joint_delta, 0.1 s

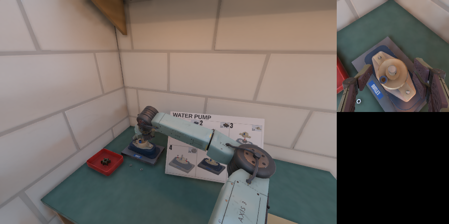R joints 47 96 -80 107 -102 69 39, 825 118 99, 52 24 -82, 42 -91 0, 76. Torso joints 604. Base. Camera 248 -3 544, 90 -3 -44, -4 -100 0

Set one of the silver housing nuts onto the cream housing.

R494524529483534521488500 B500500500
